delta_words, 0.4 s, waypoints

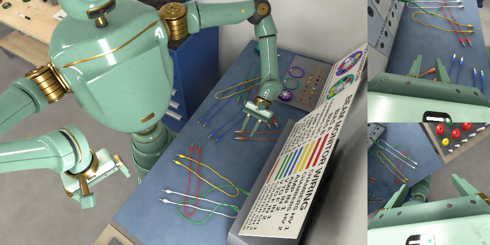R -273 588 216, 0 100 0, -83 0 -55, 110. L 174 901 543, -45 69 -57, -78 0 62, 33. Base. Camera 993, -9 82 56, 99 11 0

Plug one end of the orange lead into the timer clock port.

R right 0 L right 6 down 25 away 25 tipnear 1 cw 22 tipleft 1 B500500500
